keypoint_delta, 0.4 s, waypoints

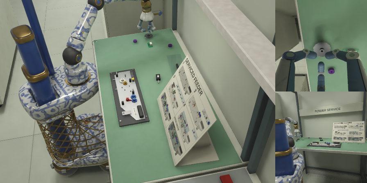R 1 1050 1764, 0 100 0, -33 0 -94, 25, tips 0 -21 133, 17 10 132, -17 10 133. Base. Camera 1093, -4 67 74, 100 7 0

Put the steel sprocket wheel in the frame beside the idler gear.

R504532497501499504498499496t500500500i500500500m501499500 B500500500
